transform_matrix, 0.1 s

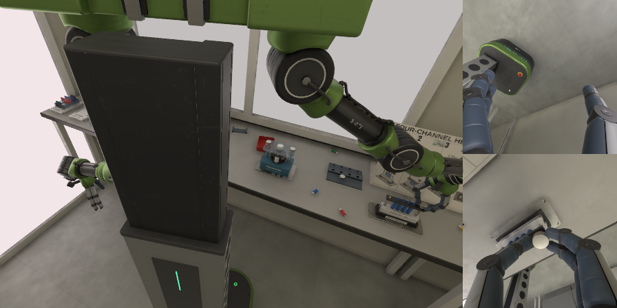R 276 -799 970, 0 0 -100, -68 -73 0, 19, tips 0 -19 146, 12 17 147, -12 16 147. L 195 548 765, -4 -24 -97, 87 47 -15, 126, tips 0 75 145, 12 -74 147, -12 -74 147. Base. Camera -453 -177 1663, 77 13 -63, 19 -98 4
right matrix: 0.735 -0.678 -0.002 0.276 -0.678 -0.735 0.000 -0.799 -0.001 0.001 -1.000 0.970; gripper: 0.019; thumb: 0.000 -0.019 0.146; index: 0.012 0.017 0.147; middle: -0.012 0.016 0.147
left matrix: -0.496 0.867 -0.038 0.195 0.847 0.474 -0.240 0.548 -0.190 -0.151 -0.970 0.765; gripper: 0.126; thumb: 0.000 0.075 0.145; index: 0.012 -0.074 0.147; middle: -0.012 -0.074 0.147
base: 0.000 0.000 0.000

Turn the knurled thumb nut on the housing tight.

right matrix: 0.719 -0.694 -0.003 0.275 -0.694 -0.720 0.001 -0.799 -0.003 0.001 -1.000 0.968; gripper: 0.001; thumb: 0.000 0.002 0.136; index: 0.012 0.000 0.140; middle: -0.012 0.001 0.140
left matrix: -0.496 0.867 -0.038 0.195 0.847 0.474 -0.241 0.548 -0.191 -0.152 -0.970 0.765
